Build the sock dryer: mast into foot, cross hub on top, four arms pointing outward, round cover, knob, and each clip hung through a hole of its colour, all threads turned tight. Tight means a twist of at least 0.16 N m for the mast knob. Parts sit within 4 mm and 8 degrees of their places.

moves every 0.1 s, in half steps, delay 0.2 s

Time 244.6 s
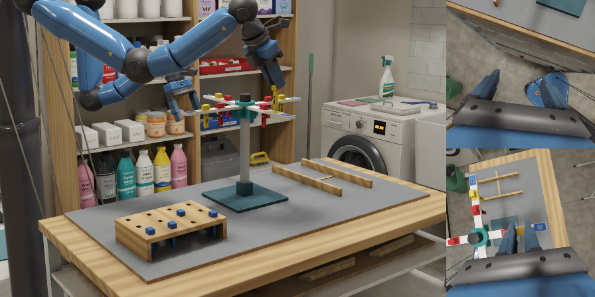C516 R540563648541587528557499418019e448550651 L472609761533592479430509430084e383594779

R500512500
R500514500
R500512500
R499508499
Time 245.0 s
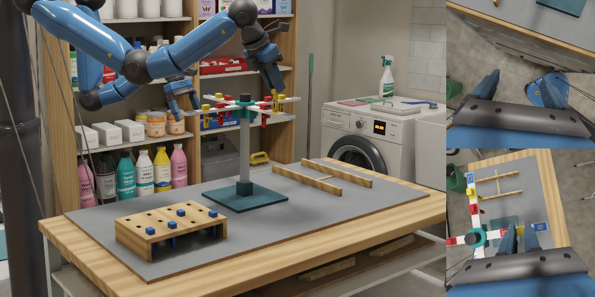C516 R540566648541587528557499418019e447551651 L472609761533592479430509430084e383594779

hold
hold
hold
R500510500
R500522500
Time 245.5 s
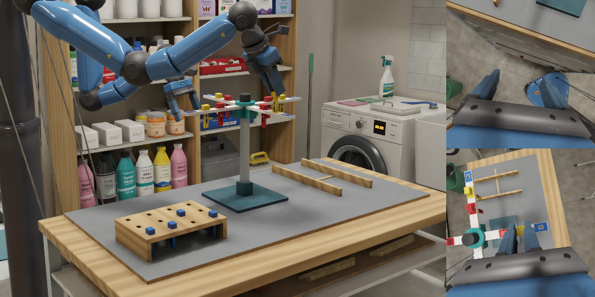C516 R540568647541587528557499418019e446552651 L472609761533592479430509430084e383594779

R499536501
R499544501
R499540501
R500528500500500500523
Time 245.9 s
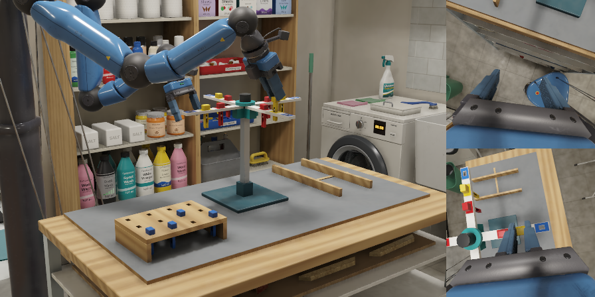C516 R540572648541587528557499418019e445554651 L472609761533592479430509430084e383594779

R500512500
hold
hold
R500500500
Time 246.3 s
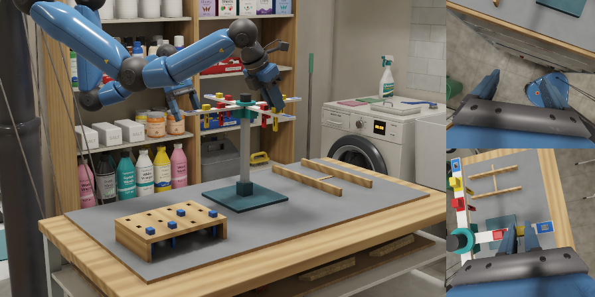C516 R540578647542587528557499418019e444556652 L472609761533592479430509430084e384594779

hold
hold
hold
hold
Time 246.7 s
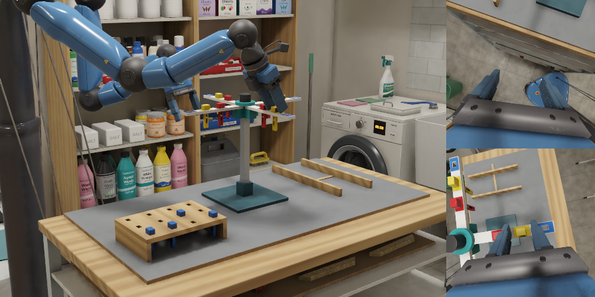C516 R540579648541587528557499418042e444556652 L472609761533592479430509430084e383594779

R500488500
R499478499
R490480491501498501500
R478490483
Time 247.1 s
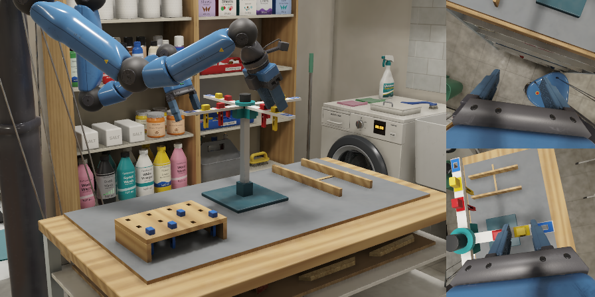C516 R540578648541587528557499418042e444556652 L472609761533592479430509430084e383594779

R461506466
R446522452500498500500
R438540443501498501500
R438552440501498501500
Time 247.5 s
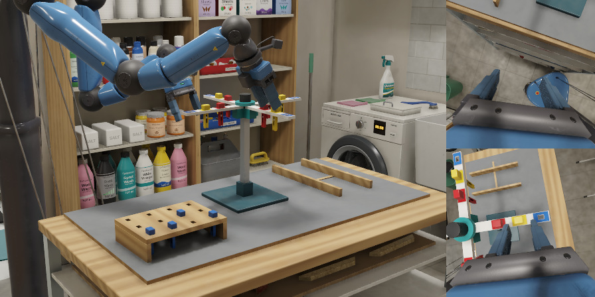C516 R533577642540587529558500419042e442558649 L472609762533592479430509430084e383594779

R443560441
R448566441500498500500
R453572442
R456574445
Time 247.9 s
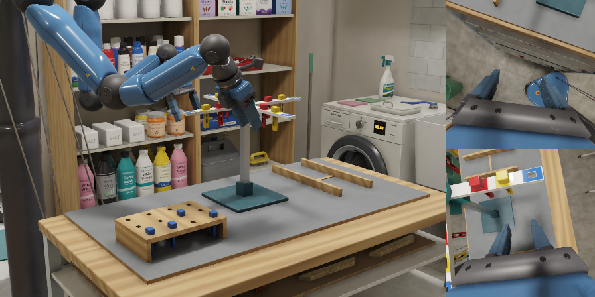C516 R522587631540587530559501419042e432567644 L472609761533592479430509430084e383594779

R457574443
R455572442
R455572442
R454570443499498499500
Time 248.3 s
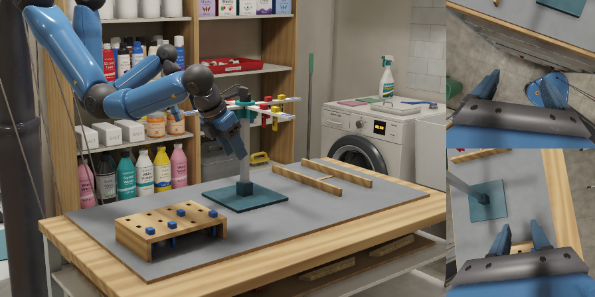C516 R511605616540587530560501420042e423573641 L472609761533592479430509430084e383594779

R459564450
R465558458
R476550470
R483542483
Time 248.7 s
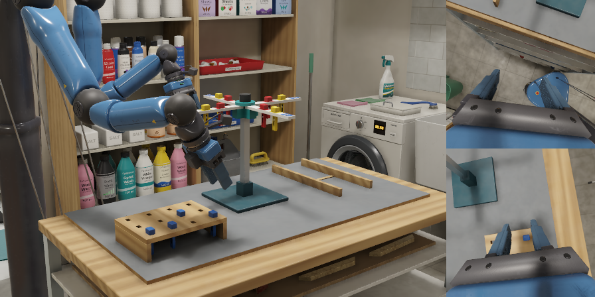C516 R501620605540586530560500420042e416575637 L472609761533592479430509430084e383594779

R490530491
R496518496
R499508499
hold
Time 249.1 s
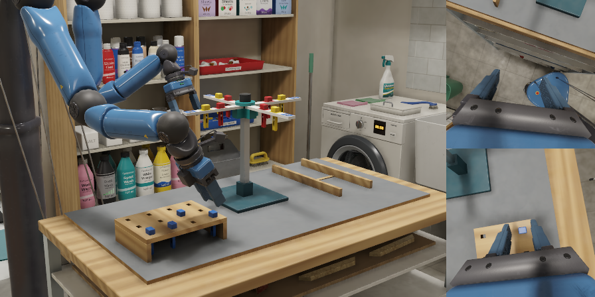C516 R498628601540587530560500420042e414576636 L472609761533592479430509430084e383594779

hold
R500498500
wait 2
R503512500
R503524500500498500500
R501530501
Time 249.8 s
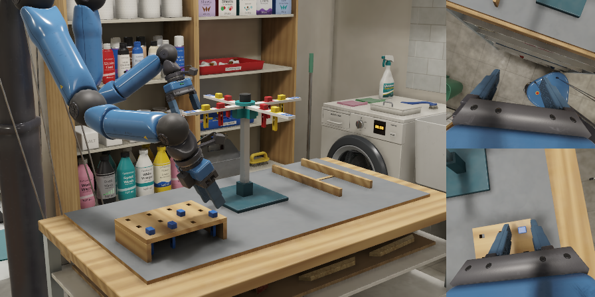C516 R498629601540587530560500420042e414576636 L472609761533592479430509430084e383594779

R500526500500500500467
R499518501
R500508500
hold
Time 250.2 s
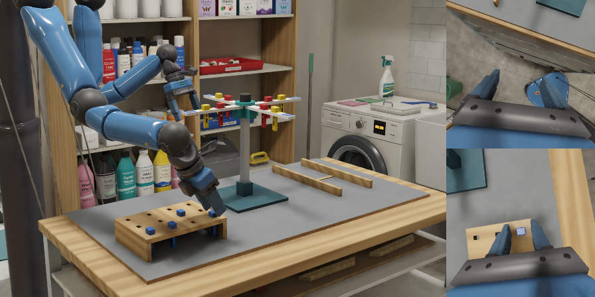C516 R498634601539587531561500421042e415575635 L472609761533592479430509430084e383594779

hold
hold
hold
hold
R499488499
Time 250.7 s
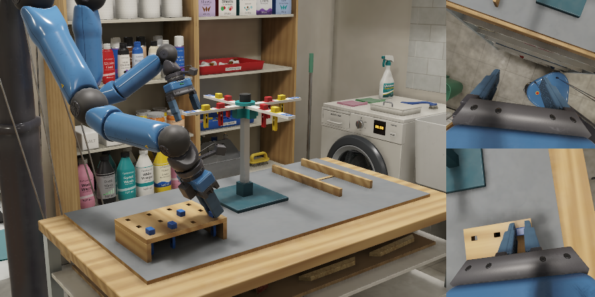C516 R498636601540587530561500421019e415575635 L472609761533592479430509430084e383594779

R499472499
R499454501
R499442501
R500436500
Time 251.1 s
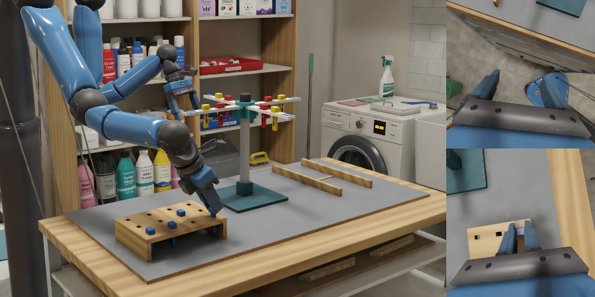C516 R498632601540587530561500421019e415575635 L472609761533592479430509430084e383594779

R501434501
R503432503
R507432507
R524426518
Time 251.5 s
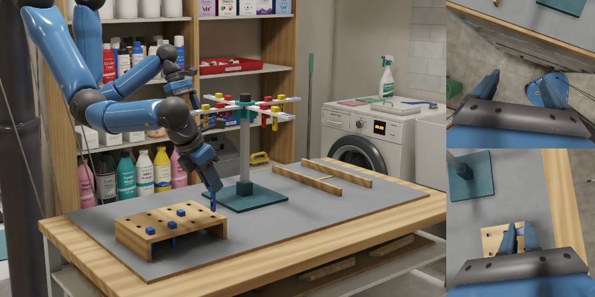C516 R498618601540587530561500420019e415575635 L472609761533592479430509430084e384594779

R540418530
R552418538
R558422543499502501500
R558424543
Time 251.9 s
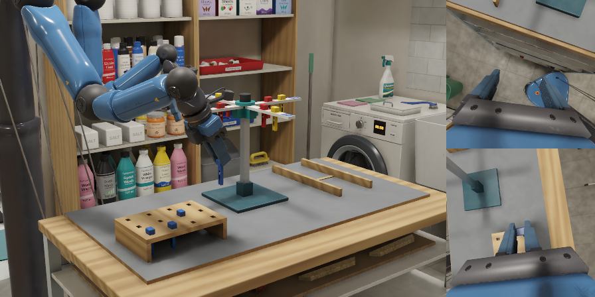C516 R505601606540587530561500421019e419572635 L472609761533592479430509430084e383594779

R558422543499502501500
R555422543499502501500
R554420542499502501500
R556422542499502501500
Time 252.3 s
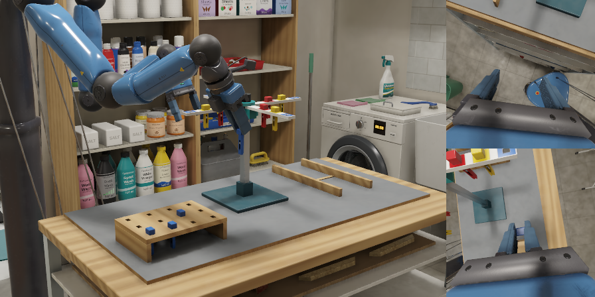C516 R518584615539588529559500420019e430564636 L472609761533592479430509430084e383594779

R559426545499502501500
R565434550
R570446554501502499500
R570466554501502496500
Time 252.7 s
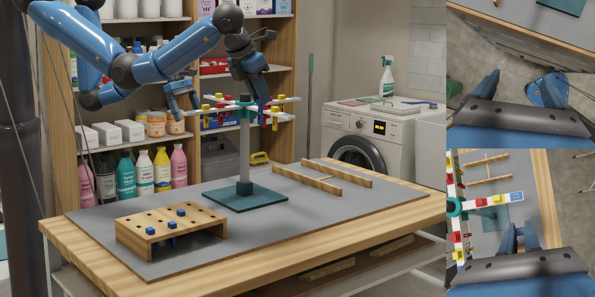C516 R529569623538588527558500419019e442552639 L472609761533592479430509430084e383594779

R564486549502502494500
R546502533
R525512517503500497500
R509512505
